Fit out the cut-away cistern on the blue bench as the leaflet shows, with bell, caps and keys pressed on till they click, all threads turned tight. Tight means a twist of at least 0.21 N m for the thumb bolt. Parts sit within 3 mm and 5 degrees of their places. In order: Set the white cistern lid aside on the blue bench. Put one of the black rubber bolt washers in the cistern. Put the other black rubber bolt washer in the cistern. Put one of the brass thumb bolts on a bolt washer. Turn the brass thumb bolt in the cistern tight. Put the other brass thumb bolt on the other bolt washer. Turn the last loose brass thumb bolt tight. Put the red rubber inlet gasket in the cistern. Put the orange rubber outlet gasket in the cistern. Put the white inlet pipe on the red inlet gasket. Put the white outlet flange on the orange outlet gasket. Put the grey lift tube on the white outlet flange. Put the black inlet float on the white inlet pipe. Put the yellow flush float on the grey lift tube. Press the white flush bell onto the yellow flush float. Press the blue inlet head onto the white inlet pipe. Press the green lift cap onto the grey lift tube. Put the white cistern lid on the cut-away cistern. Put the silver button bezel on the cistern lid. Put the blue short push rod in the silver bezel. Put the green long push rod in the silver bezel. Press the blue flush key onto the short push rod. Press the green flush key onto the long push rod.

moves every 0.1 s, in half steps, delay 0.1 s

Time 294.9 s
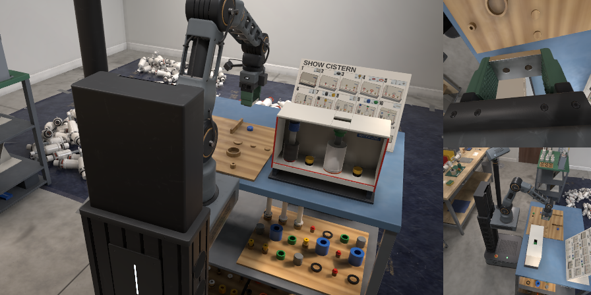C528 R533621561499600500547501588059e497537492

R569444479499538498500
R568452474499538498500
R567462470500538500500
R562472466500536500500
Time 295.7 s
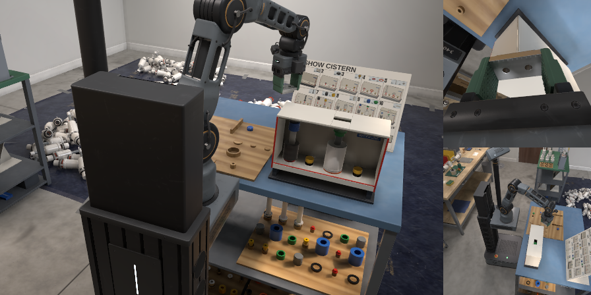C528 R559606549499600499587501550059e503537488

R551498455501536498500
R553500453501538498500
R553500453498538499500
R553500453498538499500
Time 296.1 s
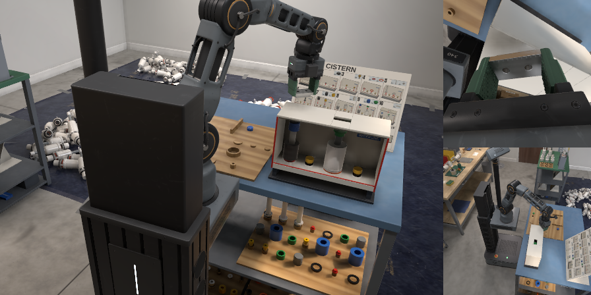C528 R570606539500600500597500525059e506537486

R553500453500536500500
R553500453500536500500
R553500453500538500500
R553500453499538498500
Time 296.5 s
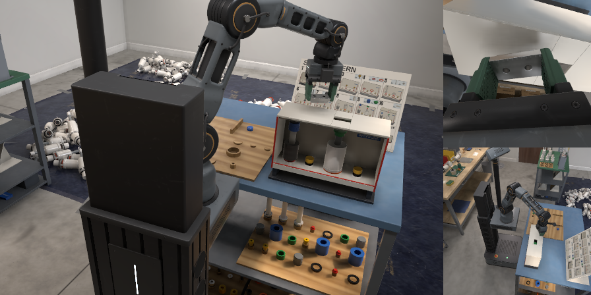C528 R582606529499600500600501498059e511538485

R553500453499538498500
R553500453500538500500
R548504458500534500500
R534514470500524500500
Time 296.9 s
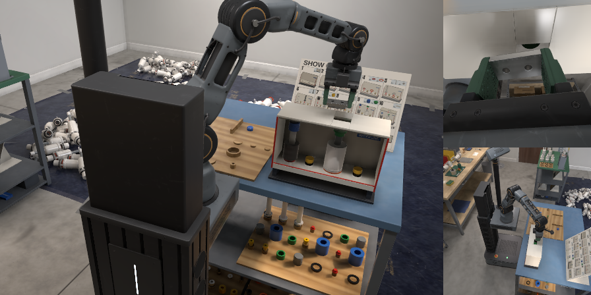C528 R593606519499600500596501471059e517540484

R520524483500514500500
R508520494
hold
hold
